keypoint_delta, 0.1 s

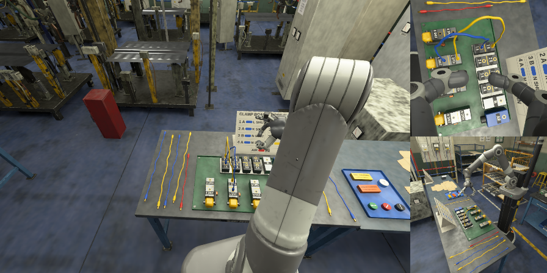R 254 623 600, -51 83 22, 27 -9 96, 27, tips 0 -27 158, 30 125 157, 0 24 160, -30 125 157. Base. Head -13 45. Camera 995, 0 71 70, 100 0 0

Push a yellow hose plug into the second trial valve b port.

R450466503533517498532519489t500500500i500500500m500500500r500500500 B500500500
